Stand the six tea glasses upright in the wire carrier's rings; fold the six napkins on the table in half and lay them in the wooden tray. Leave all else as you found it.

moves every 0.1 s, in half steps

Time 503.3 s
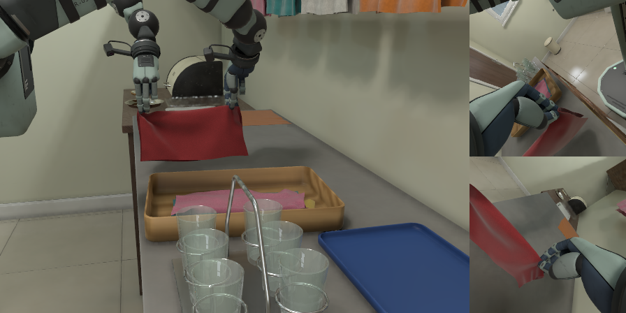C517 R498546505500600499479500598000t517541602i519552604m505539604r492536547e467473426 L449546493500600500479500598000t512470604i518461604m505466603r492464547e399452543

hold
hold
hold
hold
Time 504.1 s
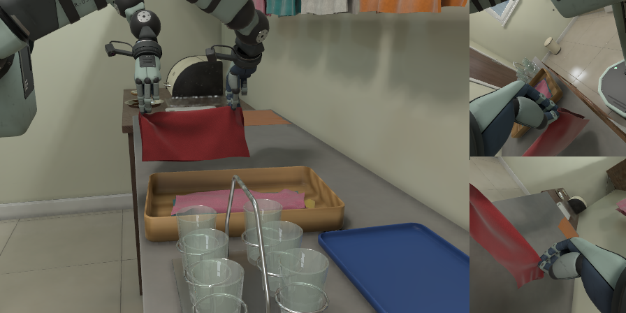C517 R500547503500600500479500598000t517541602i519552604m505539604r492536547e467474425 L451546492500600500479500598000t512470604i518461604m505466603r492464547e401452542

R519504476 L518504483500502500500
R521504473500502500500 L521504480
R524502472500504500500 L522504479500502500500
R524502472 L525504478
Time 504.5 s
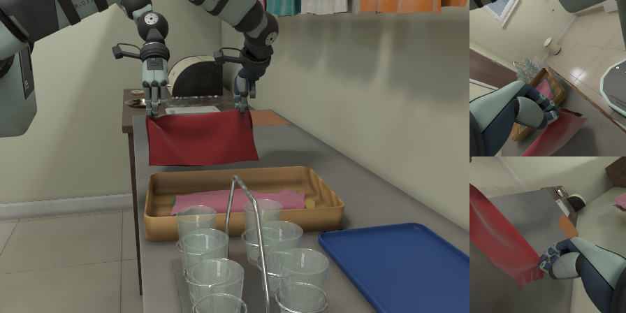C517 R505548498499600499481500598000t517541602i519552604m505539604r492536547e469474422 L456548488500600500480500598000t512470604i518461604m505466603r492464547e407453539

R524504472501502498500 L522504479500502500500
R524504472501502498500 L522504479501504498500
R521504473500502500500 L522504479
R521504473500502500500 L521504480498502499500
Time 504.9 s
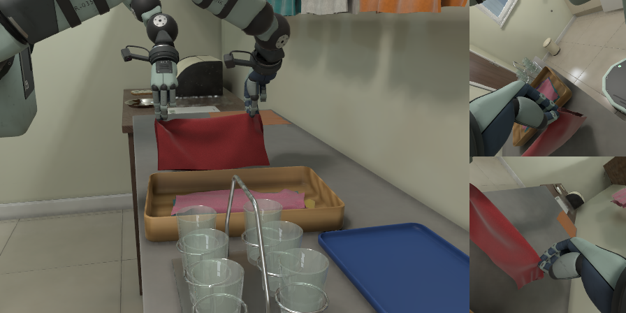C517 R510549493500600500482500598000t517541602i519552604m505539604r492536547e471476419 L461549484500600501482499598000t512470604i518461604m505466603r492464547e413455536

R523504474500502500500 L523504481498502499500
R523502474500502500500 L523504481500502500500
R524502472500504500500 L521504480500502500500
R522504471 L521504477500502500500
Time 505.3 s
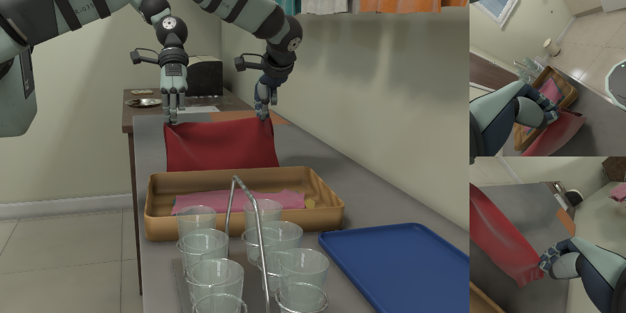C517 R516550487500600500484500599000t517541602i519552604m505539604r492536547e472478416 L467550480500600500484500599000t512470604i518461604m505466603r492464547e418457533

R519506472 L521506477500502500500
R518506471501502498500 L519506476
R514508469 L514508473501502498500
R511508467 L509510470
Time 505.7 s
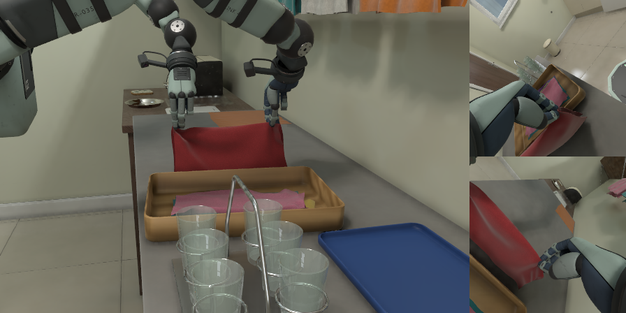C517 R520552481500600500486500599000t517541602i519552604m505539604r492536547e474479413 L471551475500600500486500599000t512470604i518461604m505466603r492464547e423459529

R506510466 L506510466
R505512465 L504510467
R502512466 L503514469
R501512468 L503514469
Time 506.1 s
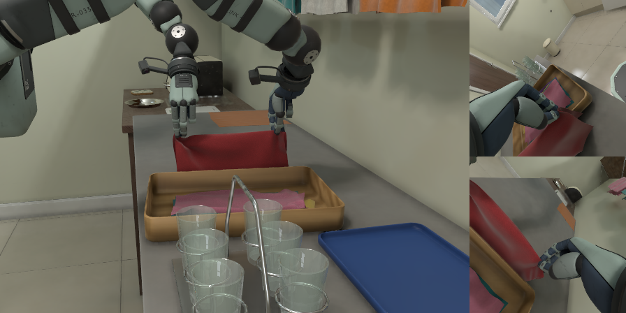C517 R522554474500600500486500599000t517541602i519552604m505539604r492536547e474480409 L473554468500600501486499599000t512470604i518461604m505466603r492464547e427461524

R501514468 L501516468
R503516469 L501518468
R502518471 L503518469497500501500
R500518469 L502518471
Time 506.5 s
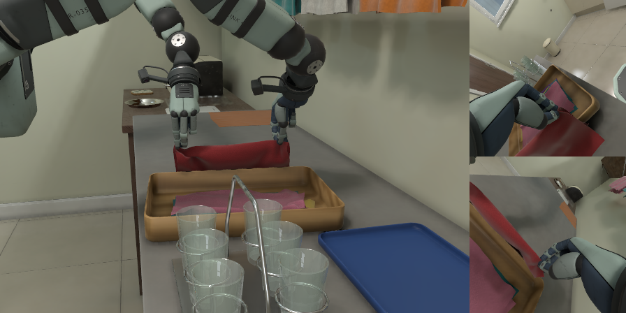C517 R523558467500600500486500599000t517541602i519552604m505539604r492536547e475480405 L474558461500600500486500599000t512470604i518461604m505466603r492464547e431464520

R500518469 L502516471
R502518471 L500516469
R503518469 L503516469
R501516468 L501516468
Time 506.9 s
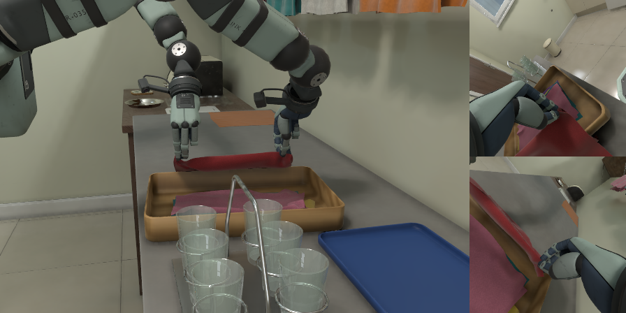C517 R524562460500600500486500599000t517541602i519552604m505539604r492536547e476482402 L475562455500600500486500599000t512470604i518461604m505466603r492464547e435467515

R501514468 L501516468
R501512468 L503514469
R501512468 L500514469
R503512469 L501512468
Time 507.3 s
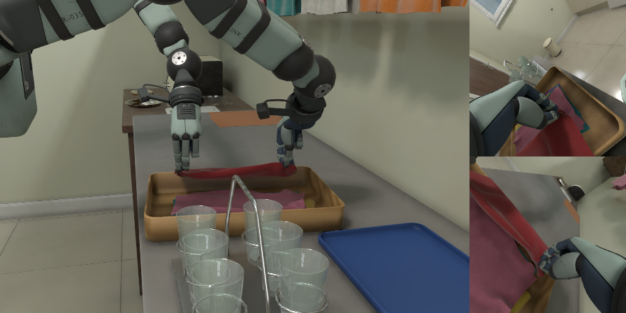C517 R525565454500600500486500599000t517541602i519552604m505539604r492536547e476483398 L476565448500600500486500599000t512470604i518461604m505466603r492464547e438470510

R503514469499500502500 L501514468
R503514469 L503514469
R501516468 L502516471
R500516469 L502516471
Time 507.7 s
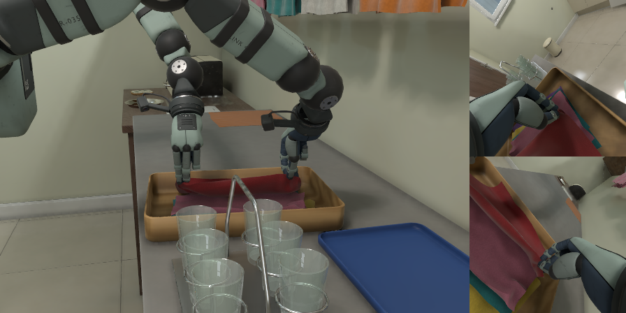C517 R526569446500600500486500599000t517541602i519552604m505539604r492536547e477485395 L477569441500600500486500599000t512470604i518461604m505466603r492464547e440474505

R499516471 L500516469
R502516471 L502516471
R502518471 L501518472
R502518471 L501518472
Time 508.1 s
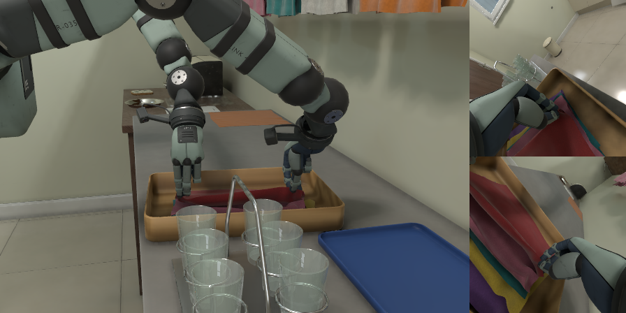C517 R527573440500600500486500599000t517541602i519552604m505539604r492536547e477488392 L478573434500600500486500599000t512470604i518461604m505466603r492464547e442478500

R501514475 L499514474
R501508479 L500510477e507522488
R498504485 L500506484e508520495
R497504489 L499504490e507518500
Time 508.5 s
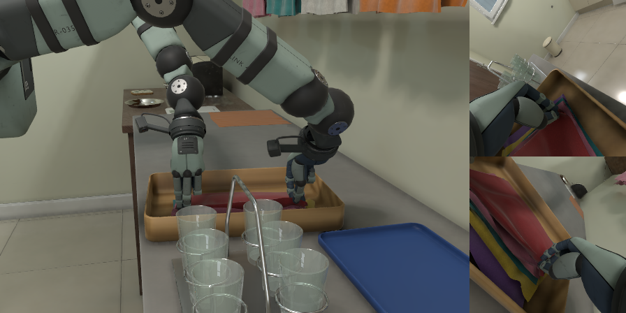C517 R528576435500600500486500599000t517541602i519552604m505539604r492536547e478489389 L478576429500600500486500599000t512470604i518461604m505466603r492464547e444482497

hold
R498500499
hold
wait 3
R496496502
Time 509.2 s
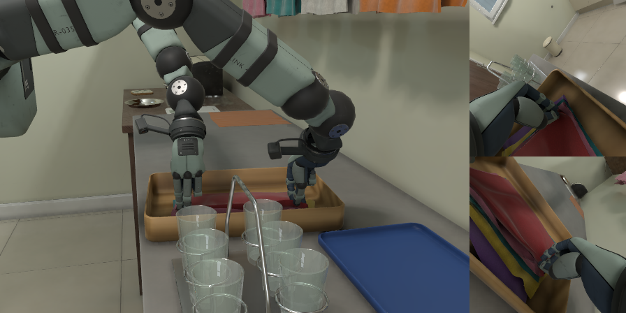C517 R528576434500600500486500599000t517541602i519552604m505539604r492536547e478490389 L478576428500600500486500599000t512470604i518461604m505466603r492464547e444483497

hold
R496498502 L496498502
hold
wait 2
R495498501t497505498i500499500m500497498 L499500502t502490497i499505498m500500499r500500501
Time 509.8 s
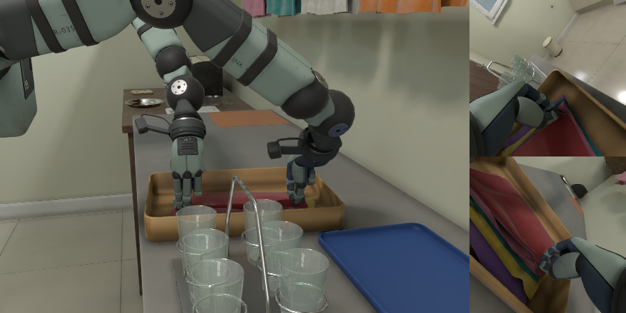C517 R528576434500600500486500599000t517541602i519552604m505539604r492536547e478490389 L478576428500600500486500599000t512470604i518461604m505466603r492464547e444483497

Rt497494501i500503501m500507500r500499503 L501500503t501499499i503493502m501489502r500501504
R496498500t496482502i500507501m500514500r500500506 Lt501508501i502483502m502478503r500503507
R497498498t496477502i500508501m500517501r500500506 L498498499t500512501i501480501m501479503r500501506
R498496496t496479501m500519501r500499505 L499498495t500512501i500484500m500484501r500501505
